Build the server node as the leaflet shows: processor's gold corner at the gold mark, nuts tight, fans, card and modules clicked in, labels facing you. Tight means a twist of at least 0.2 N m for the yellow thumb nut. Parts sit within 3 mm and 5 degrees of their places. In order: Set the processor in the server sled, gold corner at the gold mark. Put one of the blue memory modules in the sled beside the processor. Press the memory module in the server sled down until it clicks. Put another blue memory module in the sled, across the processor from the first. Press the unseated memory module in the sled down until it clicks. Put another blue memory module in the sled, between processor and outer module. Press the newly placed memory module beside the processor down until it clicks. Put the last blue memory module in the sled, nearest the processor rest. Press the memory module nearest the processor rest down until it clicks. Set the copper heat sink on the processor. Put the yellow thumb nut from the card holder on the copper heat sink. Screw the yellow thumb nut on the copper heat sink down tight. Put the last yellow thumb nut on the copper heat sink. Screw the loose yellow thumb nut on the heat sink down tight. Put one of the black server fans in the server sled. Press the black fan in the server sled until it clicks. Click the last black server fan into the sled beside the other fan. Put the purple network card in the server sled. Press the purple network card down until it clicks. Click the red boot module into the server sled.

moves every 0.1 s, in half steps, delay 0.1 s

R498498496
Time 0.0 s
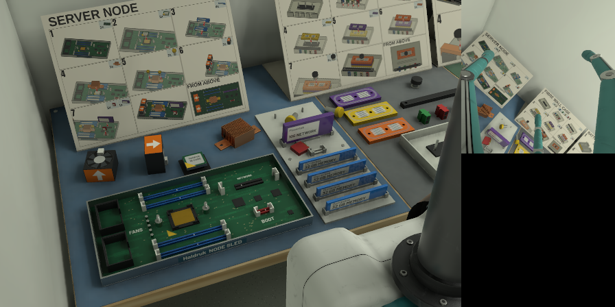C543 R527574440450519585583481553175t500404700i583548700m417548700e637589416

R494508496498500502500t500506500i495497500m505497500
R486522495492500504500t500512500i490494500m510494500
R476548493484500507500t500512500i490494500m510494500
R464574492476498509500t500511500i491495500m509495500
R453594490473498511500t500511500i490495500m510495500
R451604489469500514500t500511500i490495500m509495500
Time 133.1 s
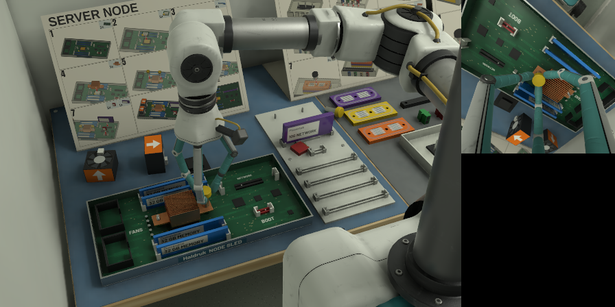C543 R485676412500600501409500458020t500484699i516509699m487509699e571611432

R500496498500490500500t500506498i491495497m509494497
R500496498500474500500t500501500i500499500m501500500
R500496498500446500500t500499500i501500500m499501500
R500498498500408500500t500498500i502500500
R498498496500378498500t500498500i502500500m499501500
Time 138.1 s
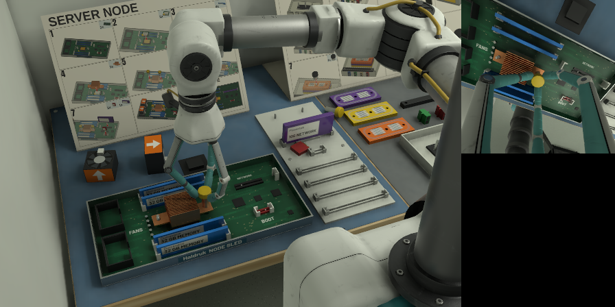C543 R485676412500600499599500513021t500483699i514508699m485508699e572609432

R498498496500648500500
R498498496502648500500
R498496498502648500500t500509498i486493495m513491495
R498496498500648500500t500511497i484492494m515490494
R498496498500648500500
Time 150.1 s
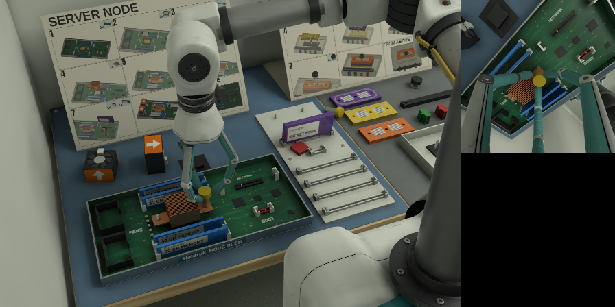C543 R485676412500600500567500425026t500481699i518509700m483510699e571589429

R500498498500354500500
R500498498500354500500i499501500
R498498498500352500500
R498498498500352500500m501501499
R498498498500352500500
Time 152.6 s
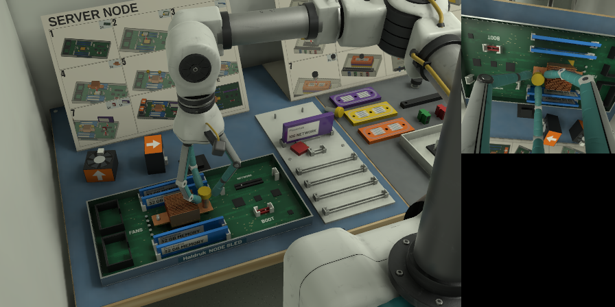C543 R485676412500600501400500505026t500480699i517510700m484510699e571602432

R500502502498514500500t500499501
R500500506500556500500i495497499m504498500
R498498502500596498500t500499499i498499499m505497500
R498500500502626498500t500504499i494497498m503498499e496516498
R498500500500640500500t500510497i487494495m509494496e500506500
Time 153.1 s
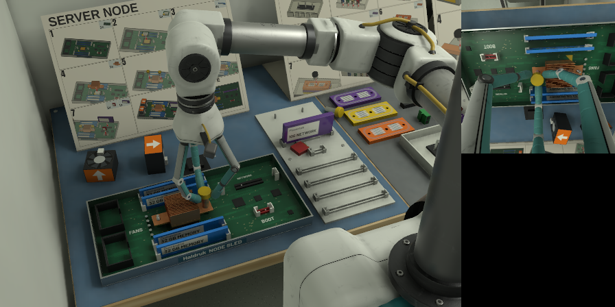C543 R485676412500600500405500532023t500479700i515507701m487509700e570617432

R500500498500646500500t500513497i483492494m512492495e504486502
R500498498500648500500i485493495m511493496
R500498496500648500500t500511497
R498498498500648500500i486492495
R498498496500648500500m512492495
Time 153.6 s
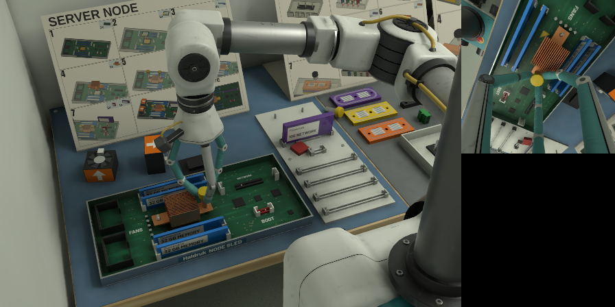C543 R485677412500600500476500597020t500481699i513507700m487509699e570616432

R498498496500648500500
R498498496500648500500t500512496i484490494m514491494
R496498496500648500500t500513496i483488493m517489493
R496498498500648500500i481487492m518488492
R496498498500648500500t500513496
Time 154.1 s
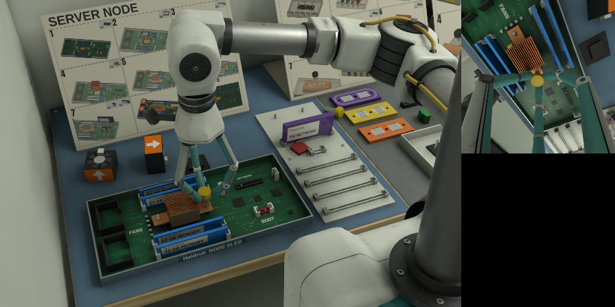C543 R485677412500600499570500571020t500482699i513508700m487509699e570617432

R496498498502648500500m516489493
R494498498502648500500i482487492
R494498498502648500500
R494498498500648500500
R494498500500648500500
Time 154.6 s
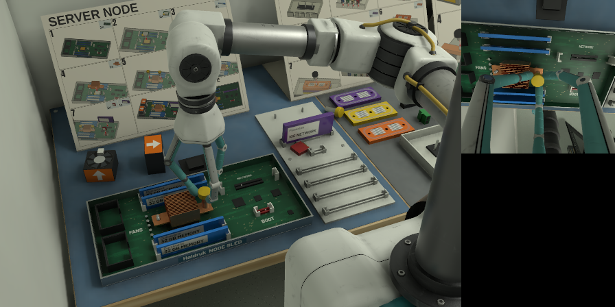C543 R485677412500600500597500477020t500483699i513508700m487510699e570618432

R494498500500648500500
R496498500502648500500
R496498500502648500500m516487493
R496496500502648500500
R496496500502648500500
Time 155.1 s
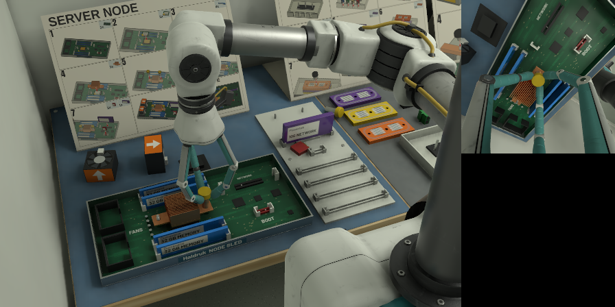C543 R485677411500600500532500405020t500483699i514508700m488511699e570619432

R496496500502648500500
R496496500502648500500e506480502
R498496500502648502500i479488492
R498496502502646502500e506476502
R498498500500616502500
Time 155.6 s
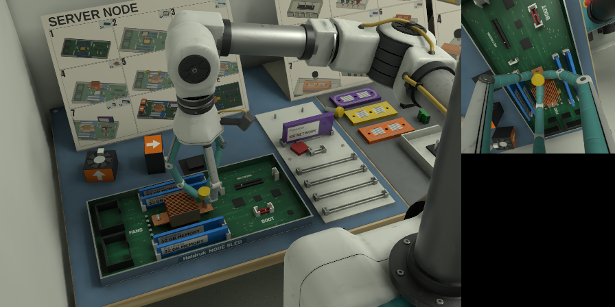C543 R485677411500600500436500423020t500483699i515508700m489510699e570618432

R498496500500572500500
hold
hold
hold
hold
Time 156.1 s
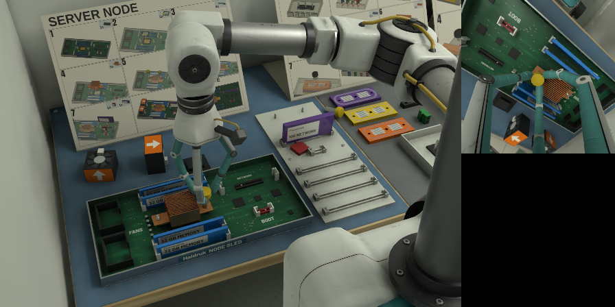C543 R485677411500600500410500456020t500482699i515507700m489510699e570616432

R498496500500482500500t500508497i486493495m509492496
R498496500500462500500t500502499i497498499m502498499
R500496500500424500500t500499500i501500500m500501500
R500498500502392500500t500499500i501500500m499501500
R500498500502366500500t500498500i501500500m499501500
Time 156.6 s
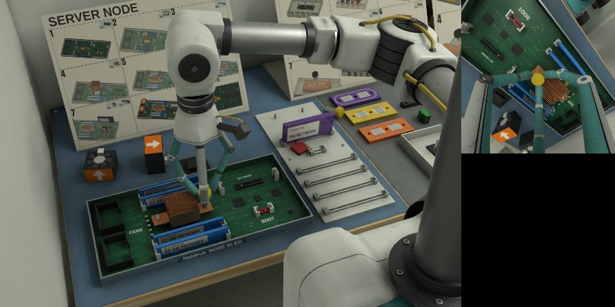C543 R485677412500600500423500436023t500481699i516510701m487510699e570616432

R500498498500356500500t500498500i501499500m498501500
R500498498500354500500t500499500i501499499
R498498498500354500500t500501500
R498498498500352500500
R498498498500352500500
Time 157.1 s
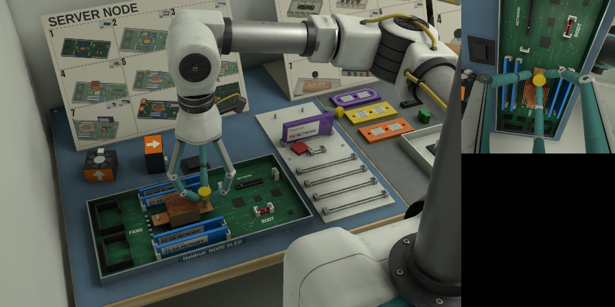C543 R485677412500600500511500401027t500480699i518509700m485511699e570616432

R498498498500352500500
R500498496500352500500
R500498496500352500500m502500499
R500498496500352500500
R498498498500352500500
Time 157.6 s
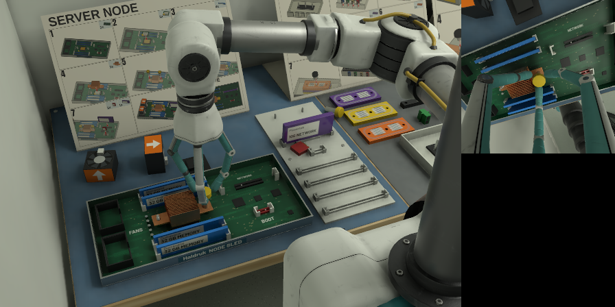C543 R485677412500600500591500458027t500480699i518509700m484512699e570615432

R498498498500352500500
R498498498500352500500m502500500
R500498498500352500500
R500498498500352500500m503500499
R498498498500352500500m503499499
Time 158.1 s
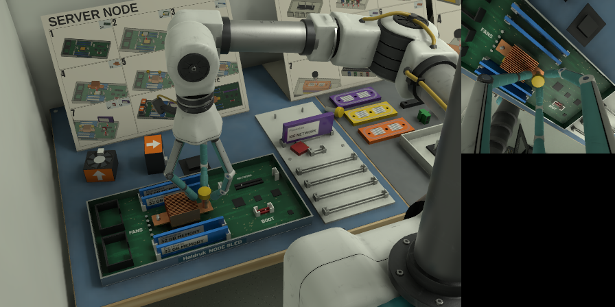C543 R485677412500600500583500555027t500480699i518509700m485512699e570614432

R498498498500352500500
R498498498500352500500m502499500
R498500498500352500500
R500500498500352500500
R500498498500352500500
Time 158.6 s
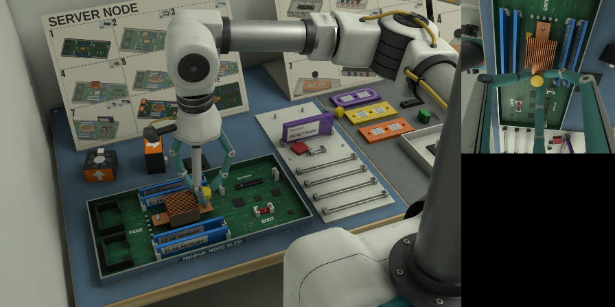C543 R485677412500600500496500600026t500480699i518509700m486512699e570614432

R500498498500352500500t500501500
R500498498500352500500m500499500
R498498498500352500500m499500500
R498498498500352500500
R498498498500368500500t500500501i496499500m500497501e502482500
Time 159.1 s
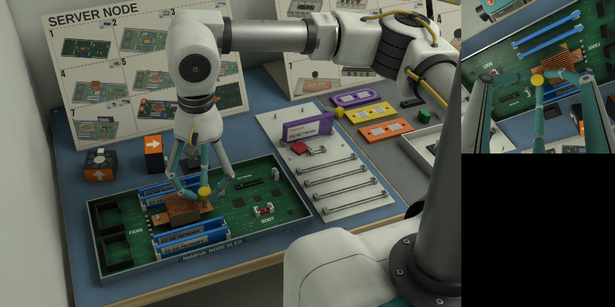C543 R485677412500600500413500549026t500480699i518509700m486511699e571614432

R500500498500418500500t500499501i495498500m502495501
R500500498500478500500t500499500i495498500m503496500
R500500498500546500500i499500499m505496499
R500500498500596498500t500507498i492496497m507495497
R500498498500628498500t500518494i479488491m520488491e500492500
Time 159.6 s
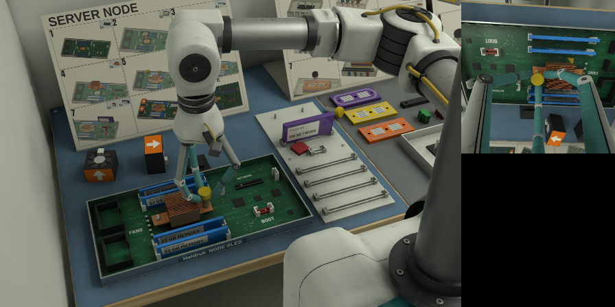C543 R485677412500600500402500520023t500479700i516509700m488508700e571611432

R500498496500642498500t500526491i469483486m529482485
R500498496502646500500t500520493i475486489m524484488
R498498496502646500500t500519494i475486489
R498498496500646500500
R496498496500646500500t500522492i472484487m527482486
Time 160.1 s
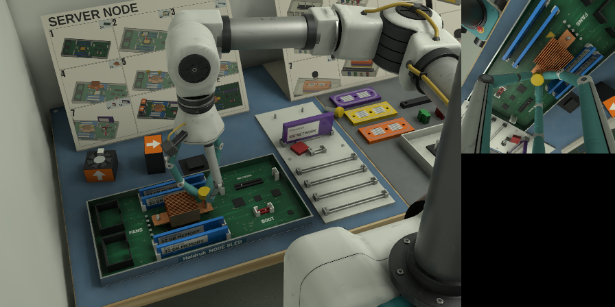C543 R485677412501600500461500592019t500482699i514508699m489508699e571610432

R496498496500648500500t500524491i469483485m530480484
R496498496500648500500t500527490i466481483m533478482
R494496498500648502500
R494496498502646502500
R494496498502646500500
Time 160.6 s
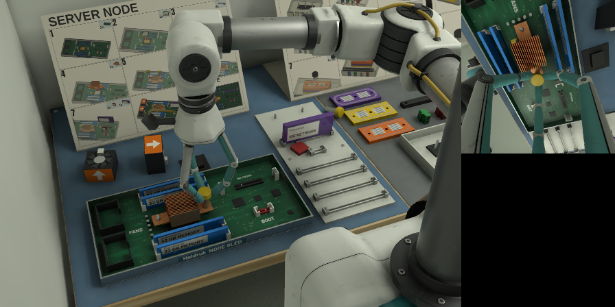C543 R485677412501600499558500582019t500482698i513508699m489508699e571610432

R494496498502646500500
R494496500500648500500
R494496500500648502500
R494496502500648502500e508492502
R494496502502648502500
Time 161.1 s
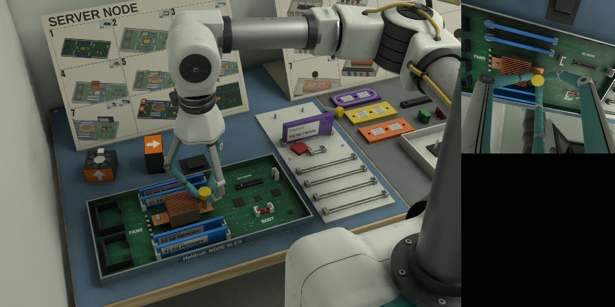C543 R485677411500600499600500495019t500483698i513509699m488509699e571610432

R494496502502648500500
R496496502502648500500
R496496502502648500500
R496496504502640500500
R496496504502602500500
